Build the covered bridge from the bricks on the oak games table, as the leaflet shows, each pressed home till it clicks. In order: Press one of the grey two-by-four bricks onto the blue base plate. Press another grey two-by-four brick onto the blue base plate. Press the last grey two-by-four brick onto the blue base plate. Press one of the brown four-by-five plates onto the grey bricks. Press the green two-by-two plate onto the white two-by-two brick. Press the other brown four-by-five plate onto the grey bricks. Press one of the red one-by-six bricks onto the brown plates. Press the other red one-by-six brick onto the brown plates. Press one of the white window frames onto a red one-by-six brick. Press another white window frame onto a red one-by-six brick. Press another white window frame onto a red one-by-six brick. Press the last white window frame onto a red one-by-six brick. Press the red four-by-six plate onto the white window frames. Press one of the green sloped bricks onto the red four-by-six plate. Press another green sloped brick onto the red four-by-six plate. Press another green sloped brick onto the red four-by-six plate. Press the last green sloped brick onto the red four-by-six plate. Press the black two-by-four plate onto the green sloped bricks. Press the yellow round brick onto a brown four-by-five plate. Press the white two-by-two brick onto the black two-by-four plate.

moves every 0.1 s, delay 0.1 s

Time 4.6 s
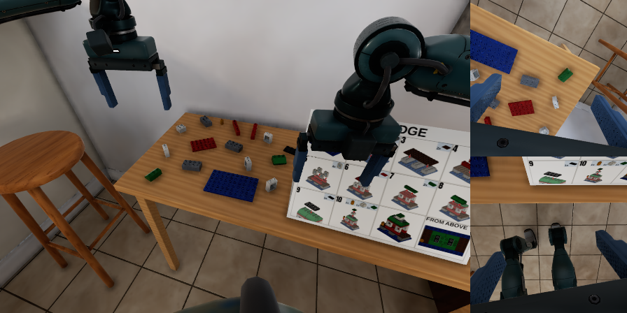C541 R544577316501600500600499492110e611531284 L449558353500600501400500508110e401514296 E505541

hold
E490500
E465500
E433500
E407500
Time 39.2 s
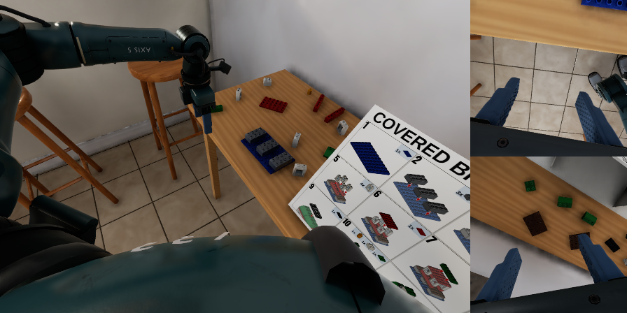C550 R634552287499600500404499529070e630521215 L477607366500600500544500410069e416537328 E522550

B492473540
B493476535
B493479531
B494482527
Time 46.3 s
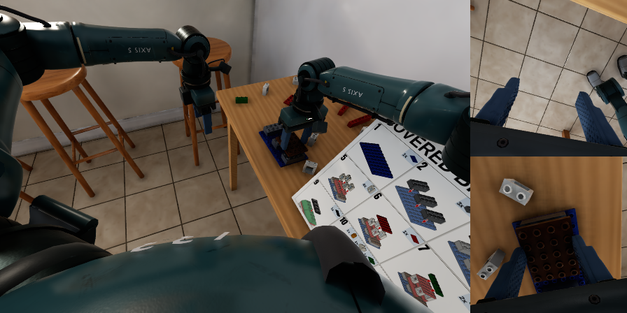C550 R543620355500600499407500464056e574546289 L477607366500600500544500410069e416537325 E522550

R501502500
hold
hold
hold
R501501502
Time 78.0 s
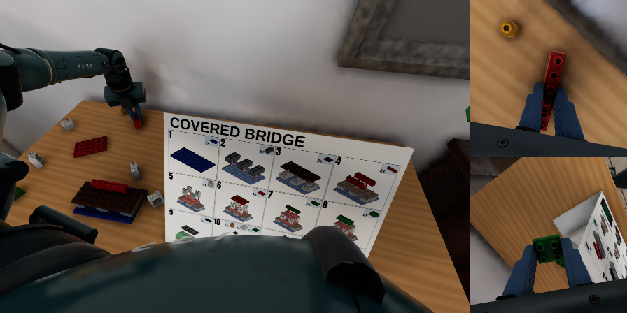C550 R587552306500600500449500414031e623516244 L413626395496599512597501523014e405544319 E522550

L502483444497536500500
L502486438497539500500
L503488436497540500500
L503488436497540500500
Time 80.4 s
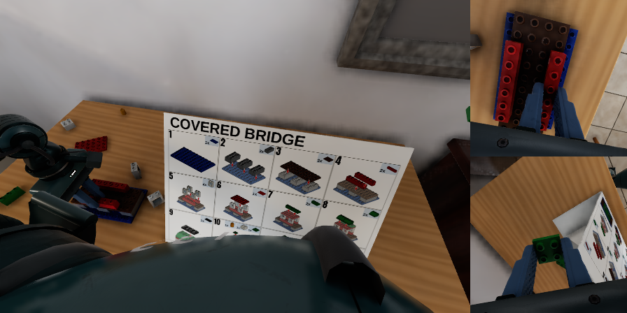C550 R587552307500600500449500414031e623516244 L417620310512599498483501401014e372548249 E522550

hold
L499509499499500500500
L500505499
L500502499
L500501499
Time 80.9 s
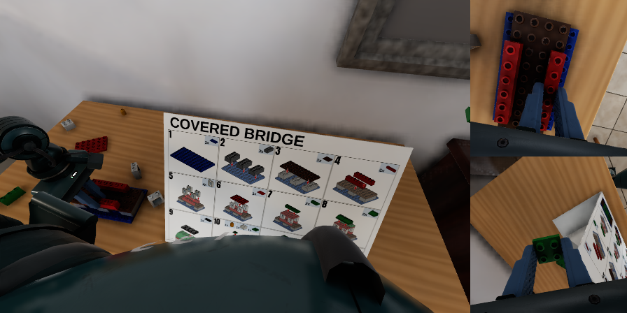C550 R587552307500600500449500414031e623516244 L417621310512599499483501401014e372547249 E522550

hold
hold
L500501500499500500510
L500501500499500500508
hold
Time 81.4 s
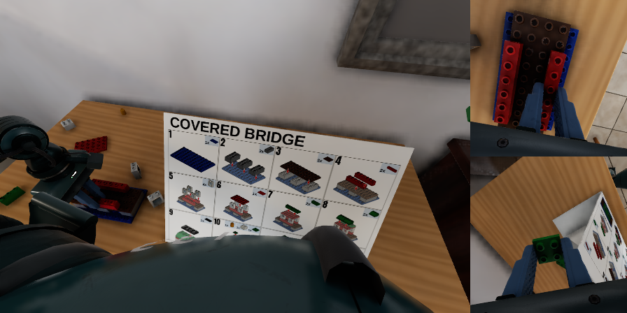C550 R587552307500600500449500414031e623516244 L417621310512599498483500401016e372547249 E522550

hold
L500498499
L500490500e500503494
L497481501500499500522e501504492
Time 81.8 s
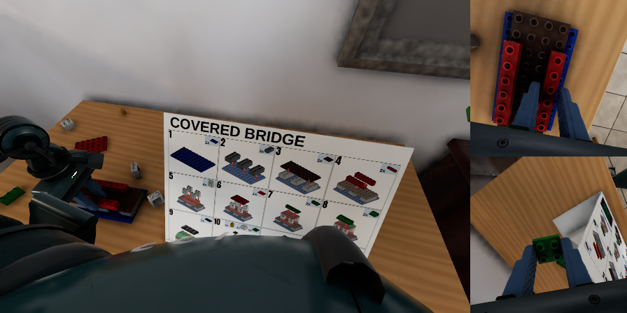C550 R587552306500600500449500414031e623516244 L417621310512599498483500401022e372547250 E522550

L485478509500495501500e501502495
L471480517499490502500e500500499
L457487526499485503500e499500503
L448493530499483503500e499499509
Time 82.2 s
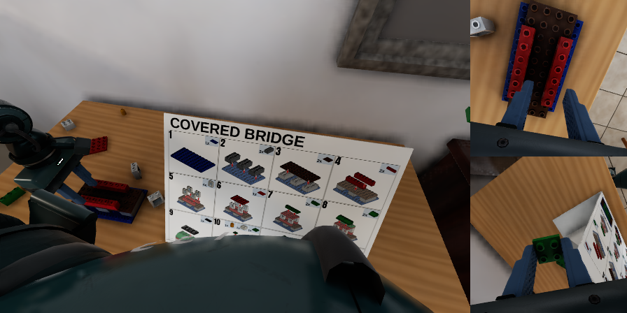C550 R587552307500600500449500414031e623516244 L411613313511599498490499400042e372548247 E522550

L444497532499483503500e499499515
L444498532499483504500e499499519
L444499533500483504500e499498522
L444499533500482504500e500496526
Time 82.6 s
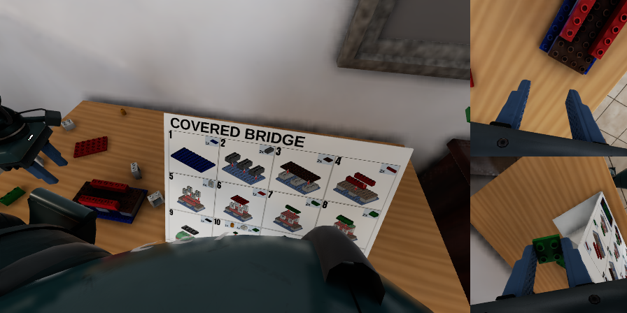C550 R587552307500600500449500414031e623516244 L389611326507600499515498401044e372548253 E522550

L442499533500482504500e501495531
L444499532500483504500e503494535
L447503530500484504500e506495535
L452506528501485503500e507493538
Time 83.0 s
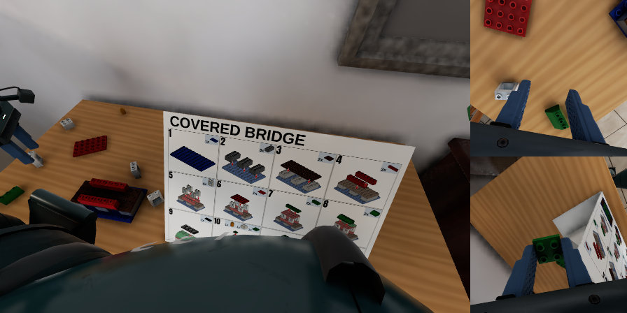C550 R587552306500600500449500414031e623516244 L365609339504600499540498408044e372545266 E522550

L468512519501489503500
L485515508
L495510503501498501500
hold
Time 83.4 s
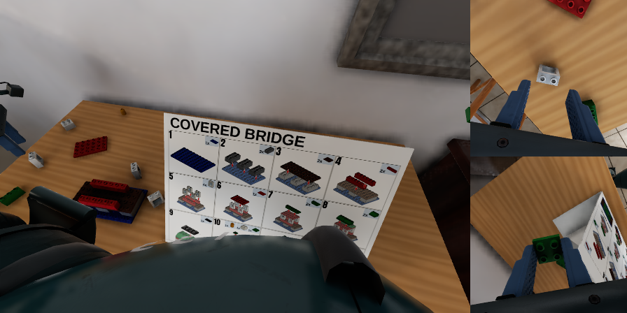C550 R587552306500600500449500414031e623516244 L351614347501600500554500416044e375544277 E522550

L500501500500500501500
hold
hold
L502513500500501500500
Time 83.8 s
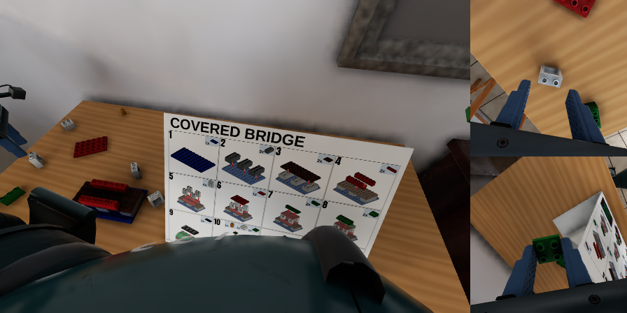C550 R587552306500600500449500414031e623516244 L351615347500600500554500416044e375544278 E522550

L503524501500502500500
L502526501
L501519501500501500460
L500510500500500500460
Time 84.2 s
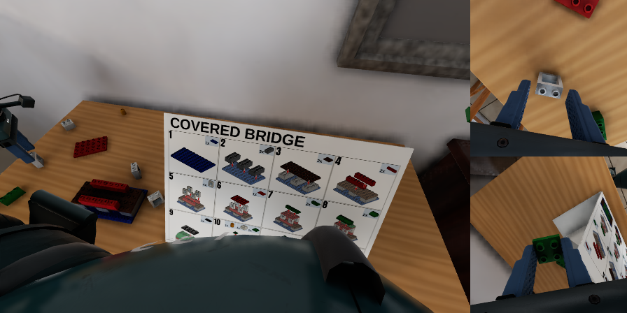C550 R587552306500600500449500414031e623516244 L352622348500600500553500415044e376544280 E522550

L500503500500500500460
hold
L501498499
L506489498500496500500
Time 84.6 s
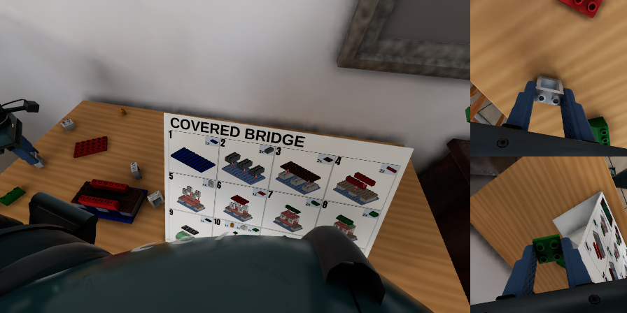C550 R587552306500600500449500414031e623516244 L352625348500600500552500415031e376543282 E522550

L515480495500492500500
L532476487500485500500e491505469
L547479480500480500500e492508461
L556482476500477500500
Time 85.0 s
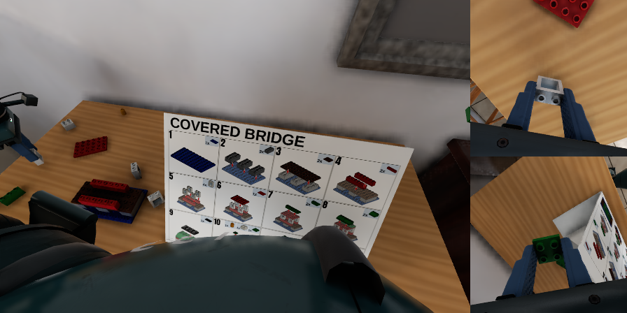C550 R587552306500600500449500414031e623516244 L359618345500600500562500422031e374544274 E522550

L559486476500477499500
L560488475499476499500e498504479
L560488475499476499500
L560488475500476499500
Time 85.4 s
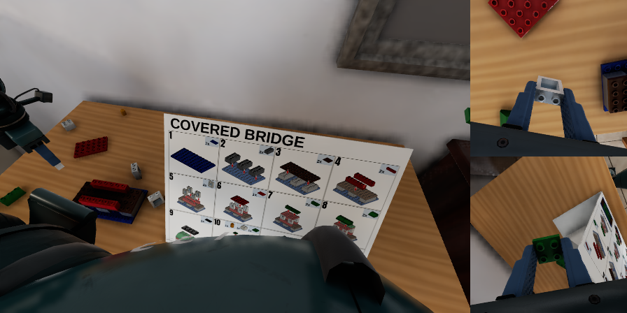C550 R587553306500600500449500414031e623517244 L382612335499600501584501446031e372547261 E522550

L558489475500477499500e500500495
L551494478499480499500e500502500
L538499484499485499500
L521505491499491499500
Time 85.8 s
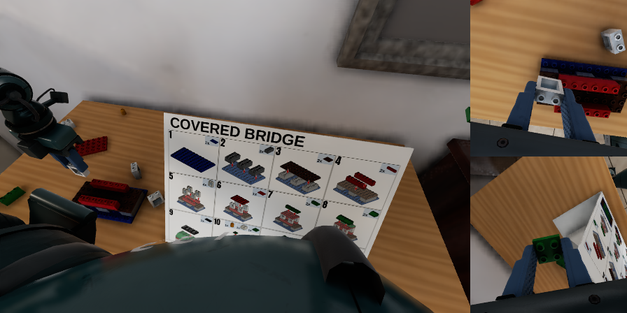C550 R587552307500600500449500414031e623516244 L406607326499600501597501476031e372547258 E522550

L508508496
L501506500
hold
L500501500
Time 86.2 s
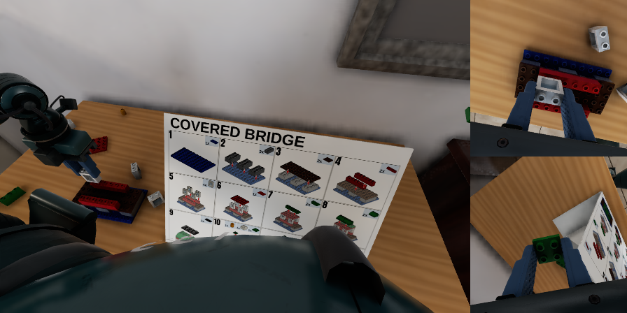C550 R587553306500600500449500414031e623516244 L411609323500600500599500484031e372547259 E522550

hold
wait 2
L500502500
L500505499
L500506499
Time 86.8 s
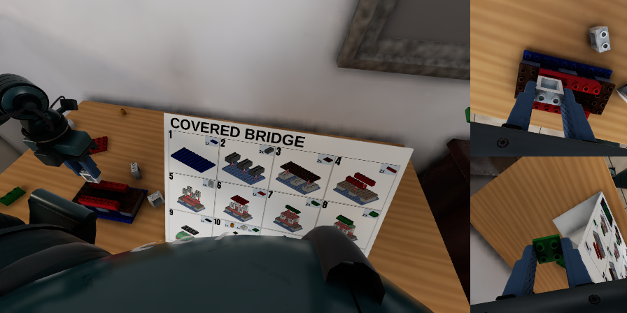C550 R587553306500600500449500414031e623516244 L411610323500600500599500484031e372546259 E522550

L500506500
L500507500
L500510500
hold
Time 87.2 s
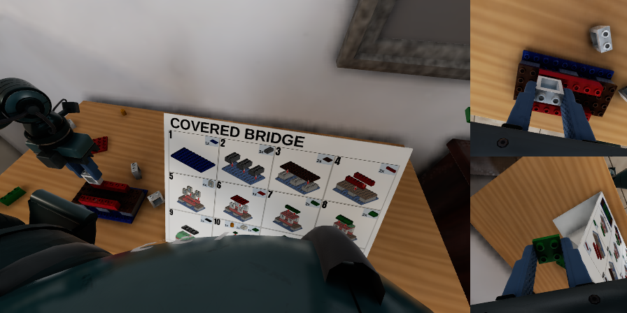C550 R587553307500600500449500414031e623517244 L411611323500600501599500484031e372546260 E522550

hold
L500508500
L500506500
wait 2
L500502500
L500500500
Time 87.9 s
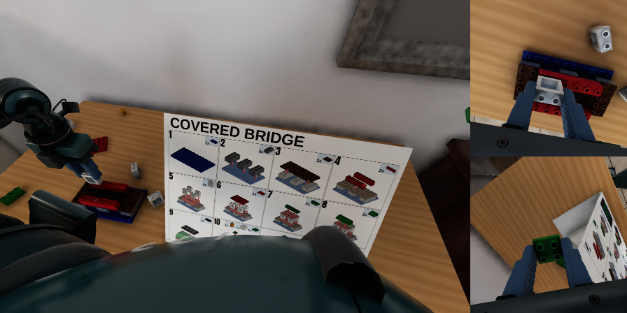C550 R587553307500600500449500414031e623517244 L411611323500600501599500484031e372546260 E522550

hold
hold
L500502500
L500504500
L500507500
